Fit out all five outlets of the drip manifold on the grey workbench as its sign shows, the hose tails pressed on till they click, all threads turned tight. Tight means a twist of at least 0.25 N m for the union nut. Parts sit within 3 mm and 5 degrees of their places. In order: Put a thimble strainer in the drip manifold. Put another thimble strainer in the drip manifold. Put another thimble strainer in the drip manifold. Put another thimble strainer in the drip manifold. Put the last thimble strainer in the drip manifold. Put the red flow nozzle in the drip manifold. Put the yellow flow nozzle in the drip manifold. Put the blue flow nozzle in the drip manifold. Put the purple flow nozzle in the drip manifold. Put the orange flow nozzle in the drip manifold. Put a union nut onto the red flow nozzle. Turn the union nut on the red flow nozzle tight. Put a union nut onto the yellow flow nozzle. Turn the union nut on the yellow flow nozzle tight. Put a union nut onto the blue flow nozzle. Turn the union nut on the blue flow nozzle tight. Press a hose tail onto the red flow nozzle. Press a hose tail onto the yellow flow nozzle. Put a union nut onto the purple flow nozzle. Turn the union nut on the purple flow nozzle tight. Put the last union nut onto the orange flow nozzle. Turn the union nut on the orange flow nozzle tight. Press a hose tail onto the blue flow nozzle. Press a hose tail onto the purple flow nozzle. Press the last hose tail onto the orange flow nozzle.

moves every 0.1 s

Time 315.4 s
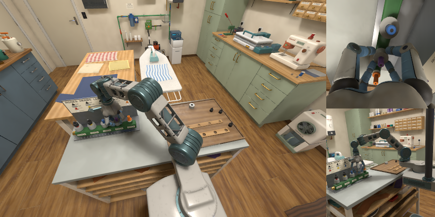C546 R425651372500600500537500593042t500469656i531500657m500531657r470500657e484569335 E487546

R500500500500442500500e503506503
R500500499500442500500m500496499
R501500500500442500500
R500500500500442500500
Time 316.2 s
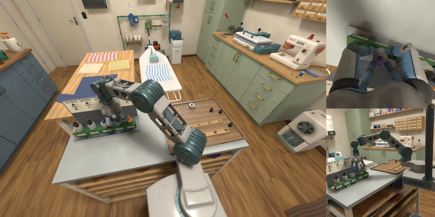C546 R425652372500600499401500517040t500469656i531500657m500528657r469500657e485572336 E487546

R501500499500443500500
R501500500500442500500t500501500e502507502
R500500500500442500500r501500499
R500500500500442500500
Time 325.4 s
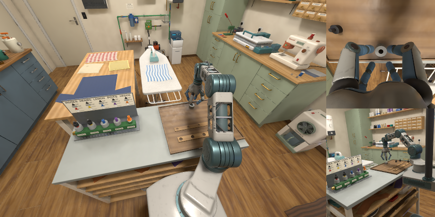C546 R557657423500600500417500556053t500464658i536500658m500536657r464500657e557573354 E487546

R499530501t500501500i499500500
R499523499t500505498i493500498m500494498r506500498
R500514499t500502500i499500500m500499500r502500500
R500505500t500506498i492500497m500492498r508500498
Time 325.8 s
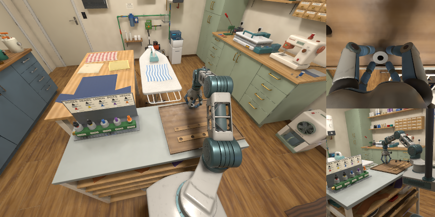C546 R557666423500600500417500556049t500466657i533500657m500534657r466500656e557576356 E487546

Rt500499501i502500501m500501501r499500501
hold
Rt500502501i498500501m500498501r502500501
Rt500504501r503500501
Rt500505500m500496500
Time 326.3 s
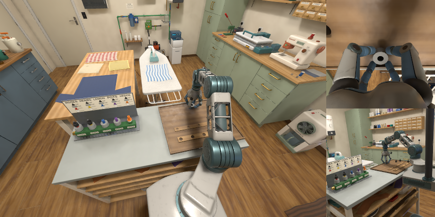C546 R557667424500600500417500556045t500468658i532500657m500532657r468500657e557576356 E487546

Rt500505500i496500500m500496500r504500500
Ri496500500m500495500r505500500
Rt500501500i501500500m500499500r501500500
Rt500506497i492500497m500491497r509500497
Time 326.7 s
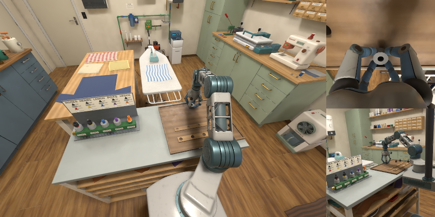C546 R557667424500600500417500556038t500472658i529500658m500529658r471500658e557576356 E487546

Rt500512494i483500492m500483492r517500492
Rt500516492i477500489m500477488r523500488
Rt500515493m500477489r522500489
Ri479500490
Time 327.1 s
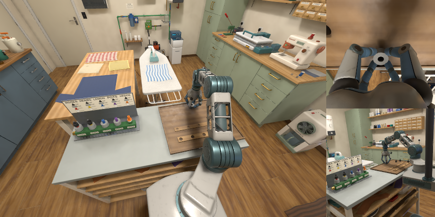C546 R557667424500600500417500556035t500474657i527500657m500528657r473500657e557576356 E487546

Rt500514494r521500490
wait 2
R500490500
R499479499
R495466497
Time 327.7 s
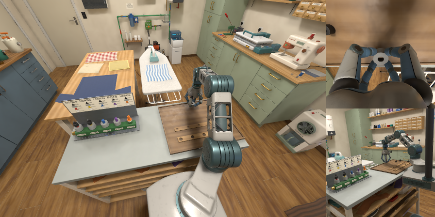C546 R557663423500600500417500556035t500474657i527500657m500528657r473500657e556575355 E487546

R488461493
R475464487500497499500
R463473480500494499500
R456481477500491500500
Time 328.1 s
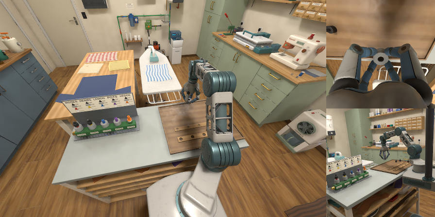C546 R548649418500600501415500553035t500474657i527500657m500528657r473500657e552567348 E487546

R454486475499489500500
R453488475499488500500e486489482
R453489475499487500500
R454489474500487501500
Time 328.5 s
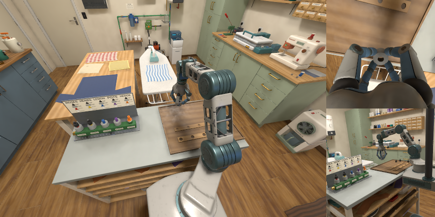C546 R526643407501600500406500535035t500474657i527500657m500528657r473500657e545562340 E487546

R453489475500487501500
R452488475499487500500
R453488475499487500500
R453489475499487500500
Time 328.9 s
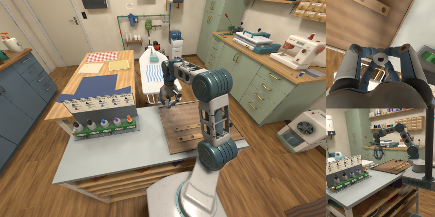C546 R506638396500600501401500517035t500474657i527500657m500528657r473500657e539558334 E487546

R453489475500487500500
R453489476500487500500
R452490476500487500500
R451491478499487500500
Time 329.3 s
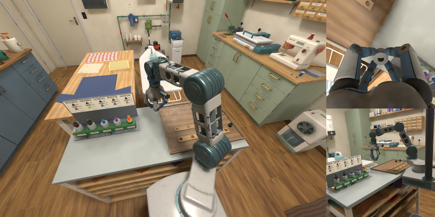C546 R489635387501600501400501501035t500474657i527500657m500528657r473500657e531556330 E487546

R450492481499487501500
R449495484500487501500
R448497485500487500500
R447498487500487500500e466511507
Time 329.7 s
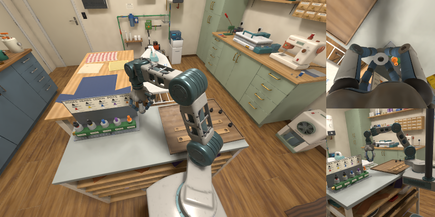C546 R464632379500600500402500479035t500474657i527500657m500528657r473500657e519558331 E487546

R448499490500488500500
R455500492500489501500
R463500494500490501500
R475500496500494500500
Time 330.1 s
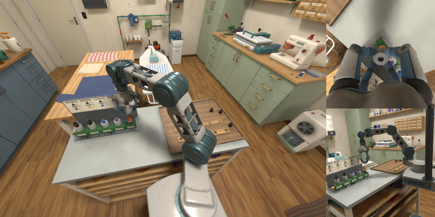C546 R447632376500600500406500465035t500474657i527500657m500528657r473500657e506562333 E487546

R486500498t500513495i479501490m501477489r521501490
R493500499
hold
hold
hold
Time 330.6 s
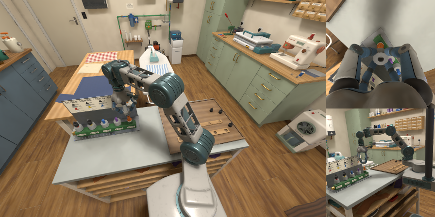C546 R444632376500600500407500464035t500473657i527500657m500528657r473500657e502563334 E487546

hold
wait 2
R501507500
R501515500
R501525500
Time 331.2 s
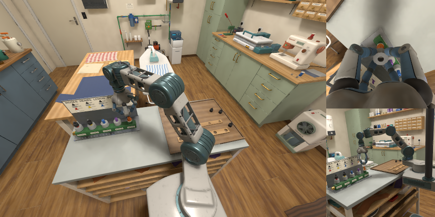C546 R444635376500600500407500464035t500473657i527500657m500528657r473500657e502564334 E487546

R501531500i479501490m501477488r521501490
R501531500i479501490m501477488r521501490
R501527500i479501490m501477488r521501490
R501520500i479501490m501478489r521501490
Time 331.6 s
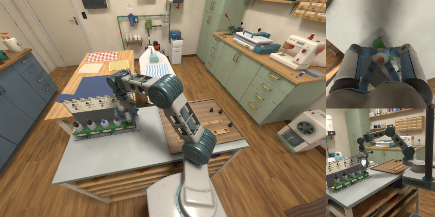C546 R444647376500600500407500464035t500473657i527500657m500527657r473500657e502566335 E487546

R500513500i479501490m501478489r521501490
R500507500i479501490m501478489r521501490
R500504500i479501490m501477489r521501490
Ri479501490m501477489r521501490
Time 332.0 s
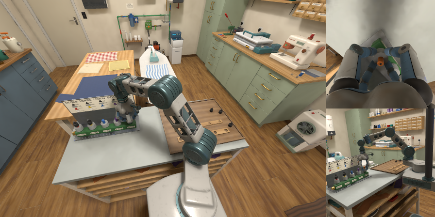C546 R444651376500600500407500464035t500473657i527500656m500527657r473500657e501567336 E487546

Ri479501490m501478489r521501490
Ri479501490m501478489r521501490
Ri479501490m501477489r521501490
Ri479501490m502477489r521501490
R500500500500512500500i479501490m502477489r521501490
R500500500500534500500i479501490m502477489r521501490
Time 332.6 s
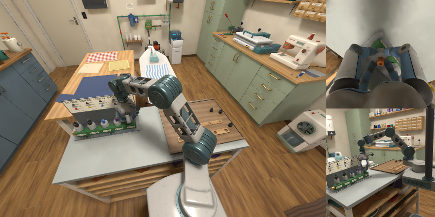C546 R444651376500600500405500470035t500473657i527500656m500527657r473500657e501567336 E487546

R500500500500550500500i479501490m502477489r521501490
R500500500500555500500i479501490m502477489r521501490e500500500
R500500500500556500500i479501490m502477489r521501490
R500500500500556500500i479501490m502478489r521501490
